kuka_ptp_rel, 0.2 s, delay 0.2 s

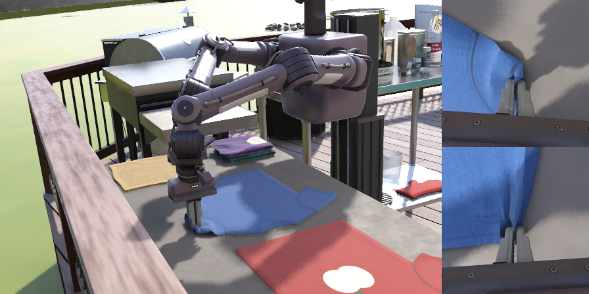R joints 104 -11 -122 59 -67 29 72, 551 63 817, 1 0 -100, 100 0 1, 4. L joints 104 28 -131 52 -69 30 25, 632 334 819, 1 0 -100, 100 0 1, 3. Torso joints 617. Base. Camera 987 1435 1375, -35 -89 -30, -92 39 -7

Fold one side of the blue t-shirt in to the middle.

R: PTP_REL {A1 0.98, A2 0.85, A3 0.94, A4 2.02, A5 -0.23, A6 -1.24, A7 0.91}
R: GRIP(0.0)
L: PTP_REL {A1 1.75, A2 1.26, A3 0.66, A4 1.97, A5 -0.91, A6 -0.51, A7 0.18}
L: GRIP(0.0)
